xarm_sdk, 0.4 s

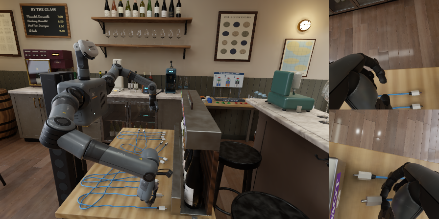R 516 -350 30, 24 59 -77, -45 -63 -63, 0, tips 15 35 108, 24 53 109, 6 45 63, -14 43 56. L 428 468 183, 36 -48 -80, 41 -69 60, 11, tips 17 -27 107, 26 -65 109, 6 -44 75, -13 -40 67. Base. Camera 601 -997 636, -7 96 -28, 100 8 2
right.set_servo_cartesian([515.9, -349.7, 29.9, -140.6, 6.7, -30.1])
right.set_gripper_position(0)
right.move_thumb(15.3, 35.0, 107.7)
right.move_index(24.4, 52.5, 109.2)
right.move_middle(5.6, 44.9, 63.1)
right.move_ring(-13.6, 42.8, 56.0)
left.set_servo_cartesian([427.6, 468.1, 182.8, 143.3, -2.8, 32.8])
left.set_gripper_position(99)
left.move_thumb(17.5, -26.9, 107.5)
left.move_index(25.6, -65.1, 109.3)
left.move_middle(5.6, -44.0, 75.3)
left.move_ring(-13.1, -40.1, 66.9)
base.move(0.0, 0.0, 0.0)

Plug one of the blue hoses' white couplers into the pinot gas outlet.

right.set_servo_cartesian([551.9, -352.0, 27.4, -140.7, 7.8, -32.5])
right.move_thumb(18.2, 45.2, 102.7)
right.move_index(23.4, 43.5, 103.0)
right.move_middle(5.6, 44.9, 63.0)
right.move_ring(-13.4, 42.4, 56.1)
left.set_servo_cartesian([427.7, 468.2, 182.7, 143.3, -2.8, 32.8])
left.set_gripper_position(100)
left.move_thumb(17.4, -26.8, 107.5)
left.move_index(25.6, -65.4, 109.6)
left.move_middle(5.6, -43.4, 74.6)
left.move_ring(-13.1, -40.1, 66.6)
